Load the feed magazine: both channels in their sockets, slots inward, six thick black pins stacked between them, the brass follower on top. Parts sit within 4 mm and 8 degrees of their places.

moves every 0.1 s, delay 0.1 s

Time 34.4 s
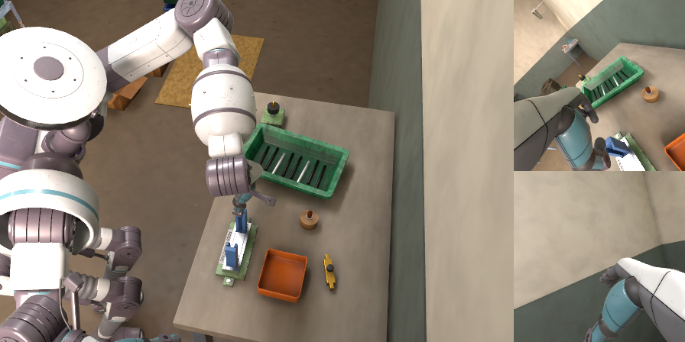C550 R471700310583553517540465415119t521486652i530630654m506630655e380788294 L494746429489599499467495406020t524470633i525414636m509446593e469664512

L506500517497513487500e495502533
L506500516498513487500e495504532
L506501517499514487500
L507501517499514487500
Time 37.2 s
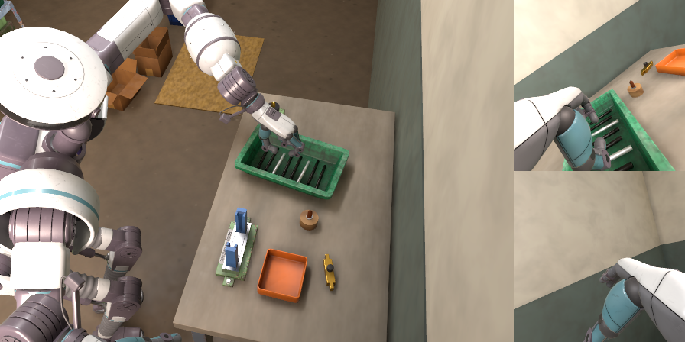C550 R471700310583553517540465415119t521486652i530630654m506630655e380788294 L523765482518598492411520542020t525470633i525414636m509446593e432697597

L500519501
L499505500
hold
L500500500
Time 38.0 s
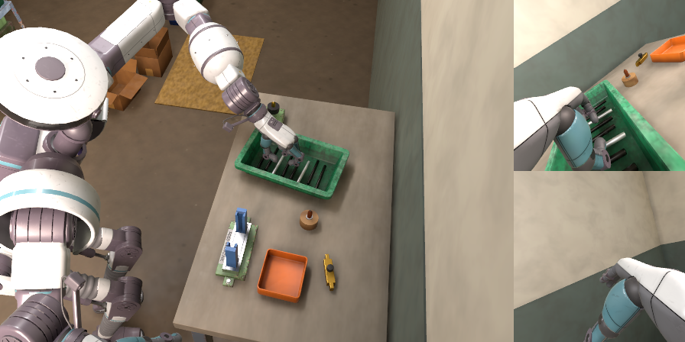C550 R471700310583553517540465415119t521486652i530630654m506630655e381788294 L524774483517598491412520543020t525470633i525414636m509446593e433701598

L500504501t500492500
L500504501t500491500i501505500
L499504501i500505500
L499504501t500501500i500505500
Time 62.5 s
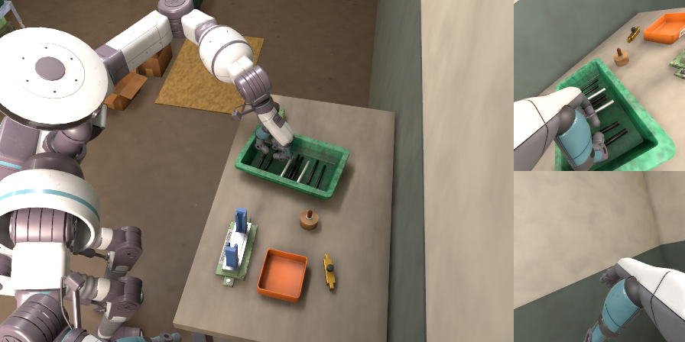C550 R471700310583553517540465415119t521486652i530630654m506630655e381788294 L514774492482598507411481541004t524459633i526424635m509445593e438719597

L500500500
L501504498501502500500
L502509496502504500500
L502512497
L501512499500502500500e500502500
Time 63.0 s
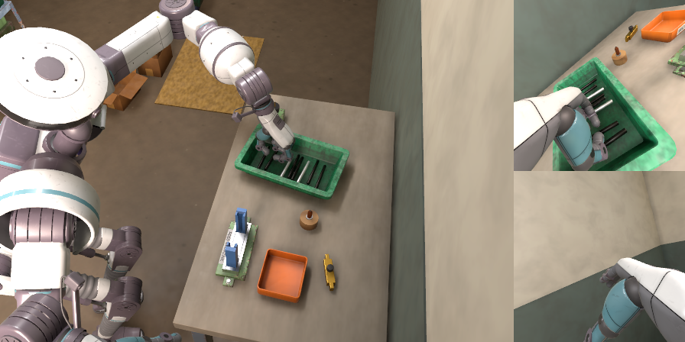C550 R471700310583553517540465415119t521486652i530630654m506630655e381788294 L514776491482598509412480543004t524459633i526424635m509445593e439719596

L500510500
L499507500
L499506500
hold
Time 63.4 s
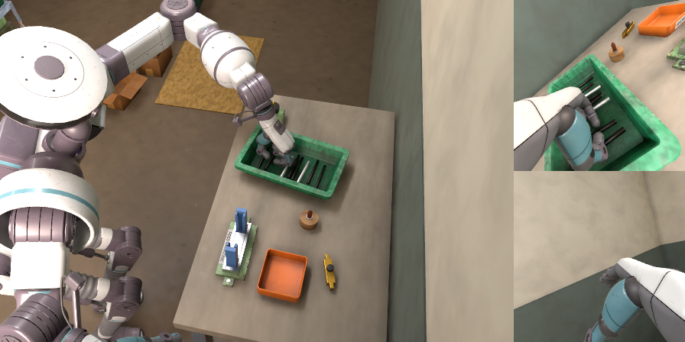C550 R471700310583553517540465415119t521486652i530630654m506630655e380788295 L514780491482598509413480545004t524459633i527425635m509445593e439720596

hold
hold
L499504500500500499500t500497500i500502501
L499504500499500497500t500495500i500503501
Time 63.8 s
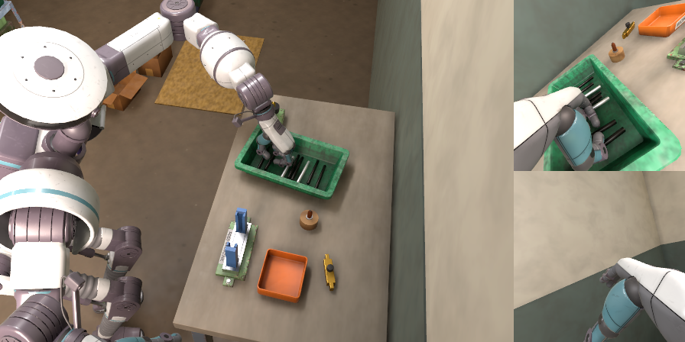C550 R471700310583553517540465415119t521486652i530630654m506630655e380788295 L515780491483598508413481545003t524459633i527425634m509445593e439721596

L498504500498500496500i500503501
L498503501498500496500t500496500i500503501
L498503501498500496500t500502500i500503501
L499504501499500497500t500501500i500499500
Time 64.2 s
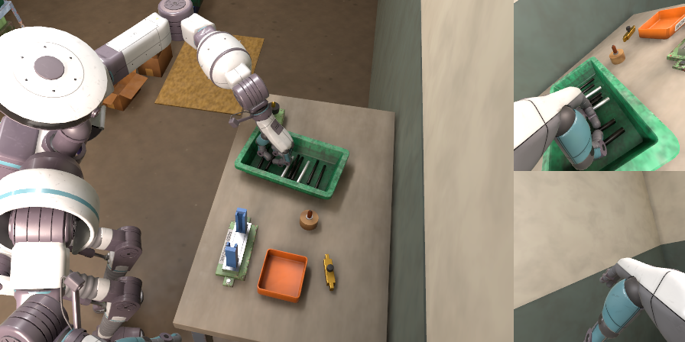C550 R471700310583553517540465415119t521486652i530630654m506630655e380788295 L514781490488599506412487545000t524454633i527429635m509445593e436722598

L499504501499500498500t500499499i500502498m500500498
Lt501497499i501503498m500501496
L499499501
L499493501i501504498m500500496
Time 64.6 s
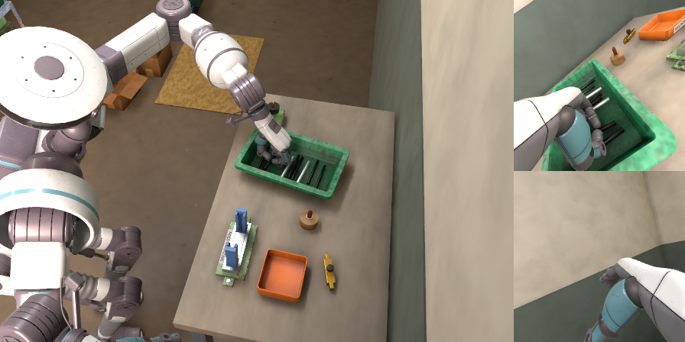C550 R471700310583553517540465415119t521486652i530630654m506630655e380788295 L514781490491600504411490545000t524454632i527429635m509445591e435723599

L499481500m500500496
L498467499t500496499i500504498m500500496e500484499
L497455496500499499500m500500496e501477498
L496448491499499498500e502477497
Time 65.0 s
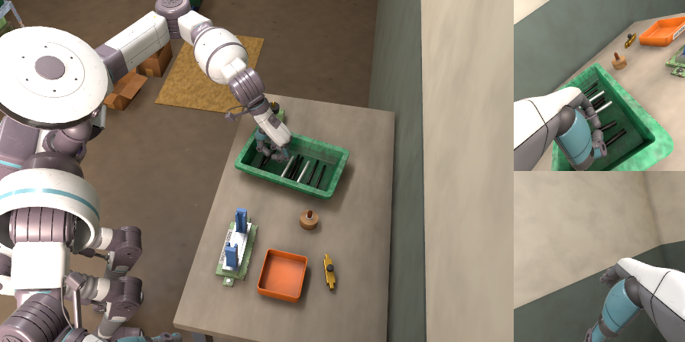C550 R471700310583553517540465415119t521486652i530630654m506630655e380788294 L514773491492600504411491545000t524454633i527429635m509446585e434720600

L494449483498498494500t501496498m500500496e503480496
L491455475496496490500e503483496
L486468464495495487500m500499497e508487492
L483481455494494485500e516492486
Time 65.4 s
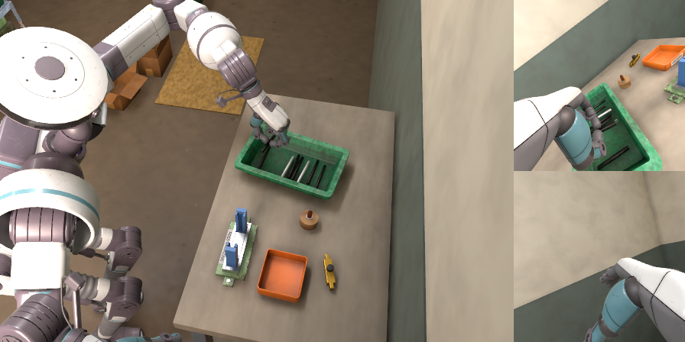C550 R471700310583553517540465415119t521486652i530630654m506630655e381788294 L511752484500600501409500542000t524454633i527429635m509446581e435711598

L482493449494494486500e525497480
Re501500500 L482499447495494489500e534500472
L484500446496494493500e541495463
L484501446497494497500e545494454
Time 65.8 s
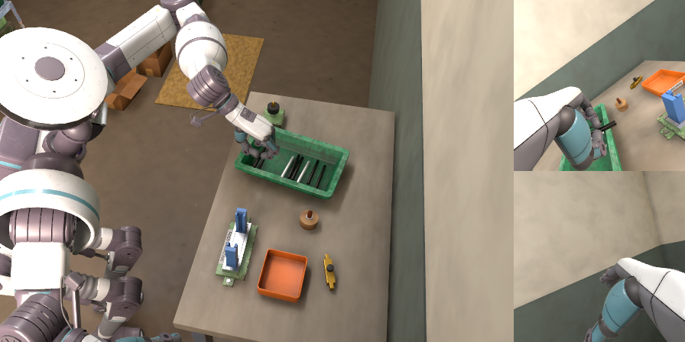C550 R471700310583553517540465415119t521486652i530630654m506630655e381788294 L505747466518598494408519534000t524454633i527429635m509445579e445708590

L484501446498494500500e545490448
L484499446500494503500e544486441
L485500446501493506500e542484435
Re499502501 L485499446502494508500e536483432
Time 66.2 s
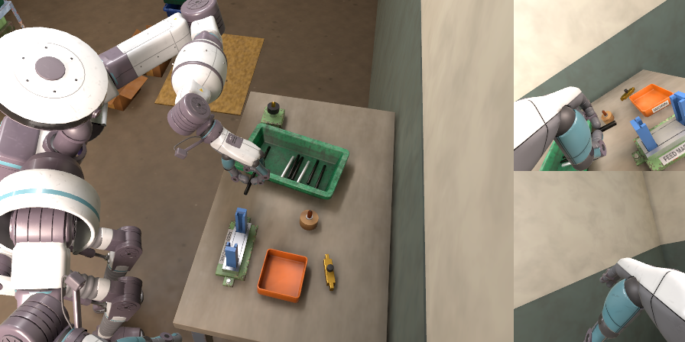C550 R471700310583553517539465415119t521486652i530630654m506630655e381788294 L497747440521597492405522524000t524454633i527429635m509445579e464704568

L485500446502495508500e530485431
L486502448502496506500e525490436
L488507458501498504500e517495450
L491510472e511502467
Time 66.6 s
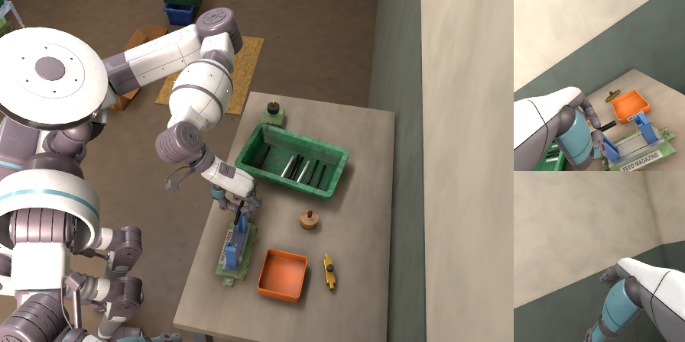C550 R471700310583553517539465415119t521486652i530630654m506630655e381788294 L491748420512599496402512517000t524454633i527429635m509445579e477699539

L496508487500500500500e506505485
L499502497e502502496
Le500501501
hold
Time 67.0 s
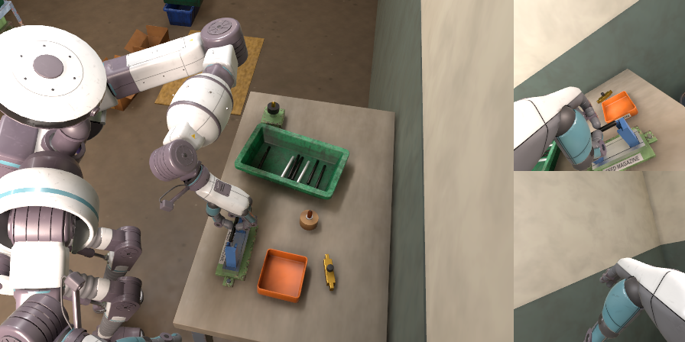C550 R471700310583553517540465415119t521486652i530630654m506630655e380788295 L487751410510600497402510515000t524454633i527429635m509445579e480699530

hold
hold
L501505499
L502511498
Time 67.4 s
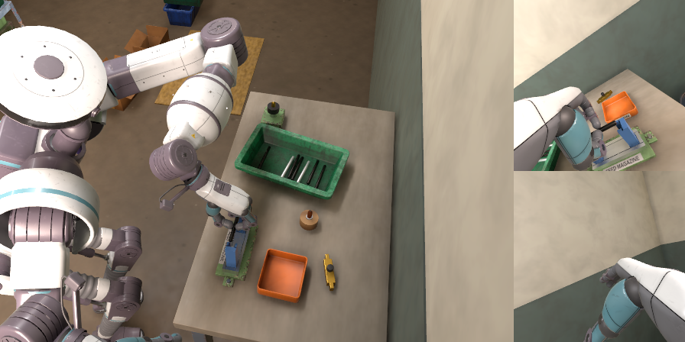C550 R471700310583553517540465415119t521486652i530630654m506630655e380788295 L488751410510599497402510516000t524454633i527429635m509445579e480699530

L502515498501499500500
L501516499
L500522500e502508498
L500529500
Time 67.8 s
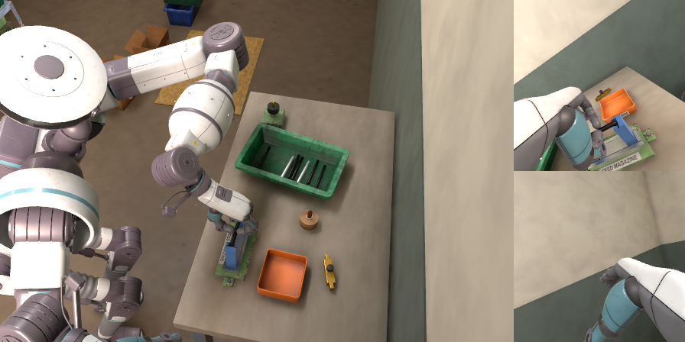C550 R471700310583553517540465415119t521486652i530630654m506630655e380788295 L488756409510600498402510515000t524454633i527429635m509445579e481702529

L500533500
L500532500
L500526500e502514498
L499518500e501507498
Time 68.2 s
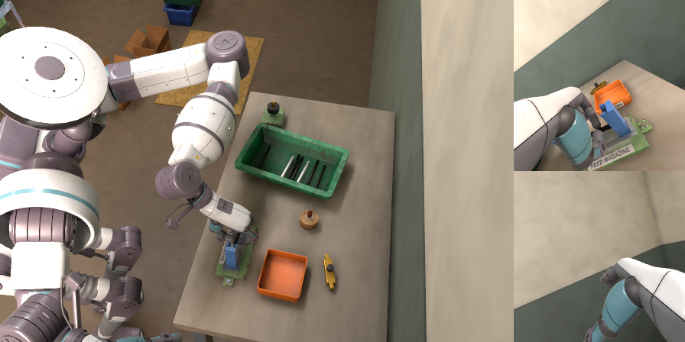C550 R471700310583553517540465415119t521486652i530630654m506630655e381788294 L488768409510600498402510515000t524454633i527430635m509445579e482710528

L499508500e500503498
hold
L500500500
hold
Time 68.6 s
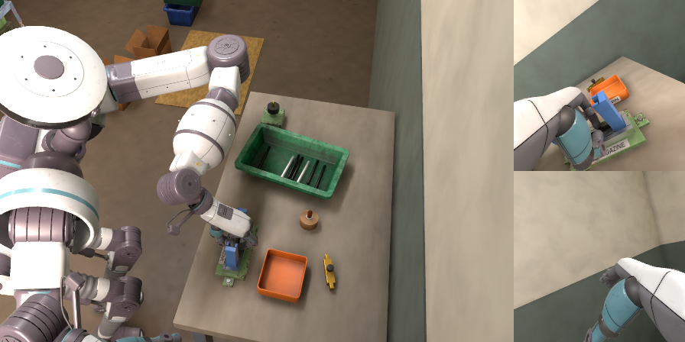C550 R471700310583553517540465415119t521486652i530630654m506630655e380788295 L488774409510599498402510515000t524454633i527430635m509445579e482712528

hold
Lt501497499i501503499
Lt500499500i500501500
Lt500501500i500499500
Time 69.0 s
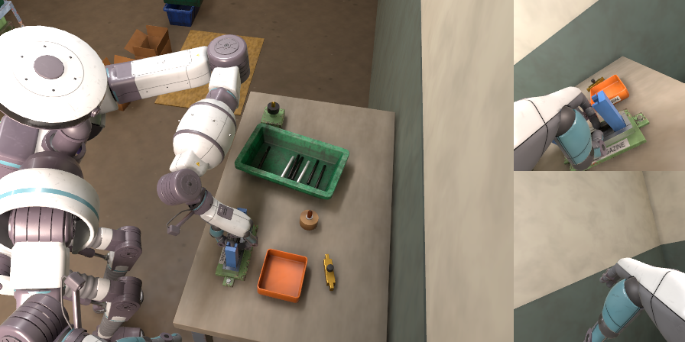C550 R471700310583553517540465415119t521486652i530630654m506630655e380788295 L488774409510599498402510515000t524454633i527430635m509445579e483712528

hold
Lt500502500i500498500
Lt500502500
Lt500504500i499497500m500501503
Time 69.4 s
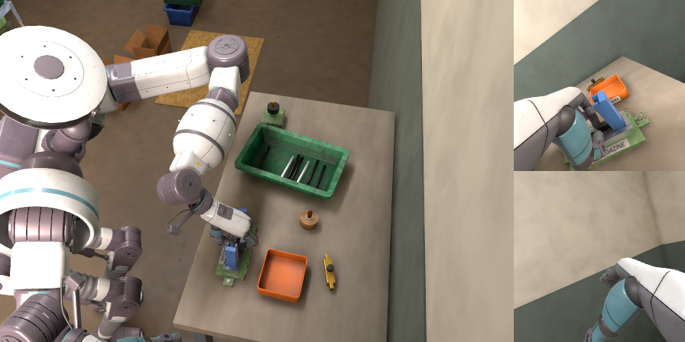C550 R471700310583553517540465415119t521486652i530630654m506630655e380788295 L488774409510599498402510515000t524456633i527428635m509445579e482712528

Lt500503500i499497500m500500507
Lm500501509
Lm500500508
Li500499500m500500506
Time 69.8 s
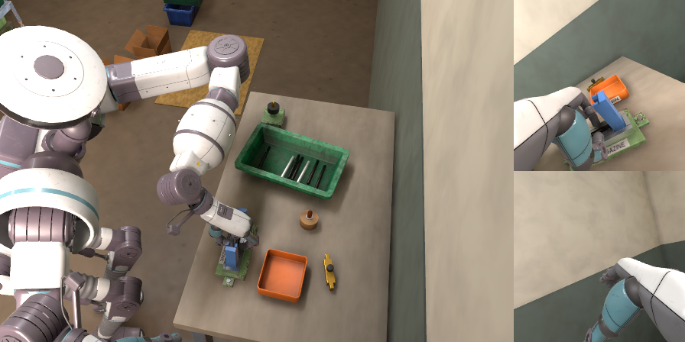C550 R471700310583553517540465415119t521486652i530630654m506630655e380788295 L488774409510599498402510515003t524459633i527425635m509446587e482712528

Lm500500503
L500499500m500500502
L500493500
L501484500
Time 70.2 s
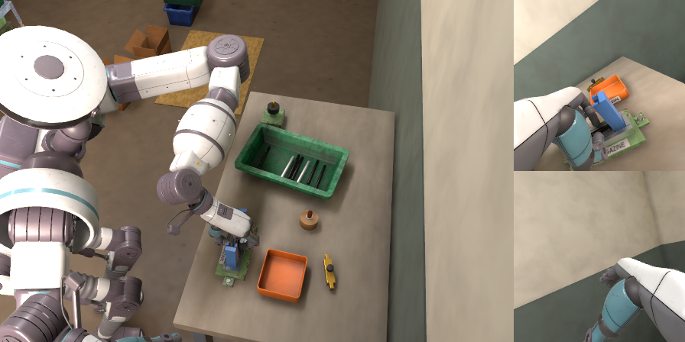C550 R471700310583553517540465415119t521486652i530630654m506630655e380788295 L488774409510599498402510515004t524459633i527424635m509446592e482712528

L501471500m500500501
L501459501e496476503
L502451505500497499500e494468503
L502451512499494498500e492471508
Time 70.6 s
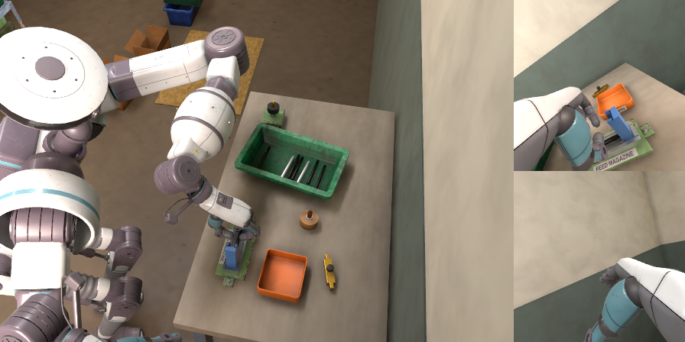C550 R471701310583553517540465415119t521486652i530630654m506630655e381788294 L489760410510599498402510514004t524459633i527424635m509446593e482706529

L504461525498489497500e491479518
L505480539497485498500e489488527
L506491543496483498500e484478529
L506498542496482498500e483475527
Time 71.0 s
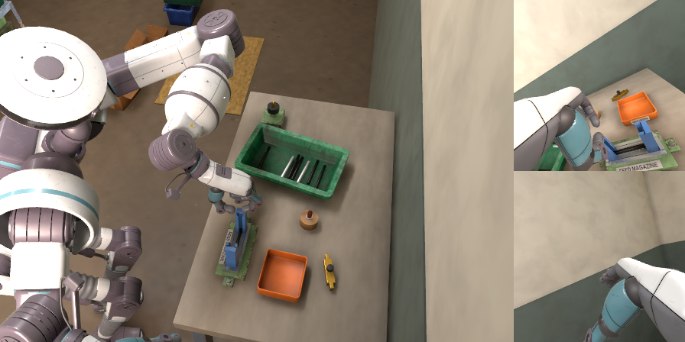C550 R471700310583553517540465415119t521486652i530630654m506630655e380788295 L491746422514599496401514497004t524459633i527424635m509446593e478696536

L505499541497482499500e481472524
L505501541498481500500e483477523
L506501542499481502500e486489522
L507501541499482504500e485489522
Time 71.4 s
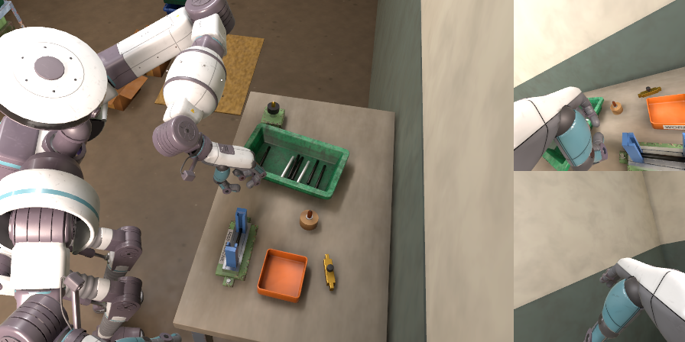C550 R471700310583553517540465415119t521486652i530630654m506630655e381788295 L493746439517598495406514470004t524459633i527424635m509446593e470686547

L508501539500482506500e483481518
L507499537501483507500e485485516
L506500536502484509500e489495514
L507501535503484510500e492499512
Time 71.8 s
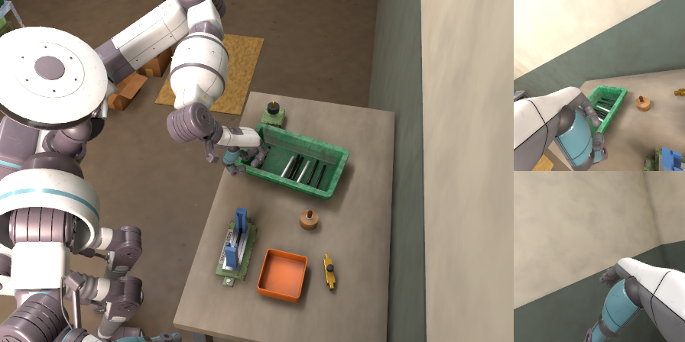C550 R471700310583553517540465415119t521486652i530630654m506630655e381788295 L496746456509600497416506447004t524459633i527424635m509446593e463681556

L508501533505485510500e490486506
L508500531505486511500e490483502
L506499530506486511500e494489500
L506501529507486512500e495488499
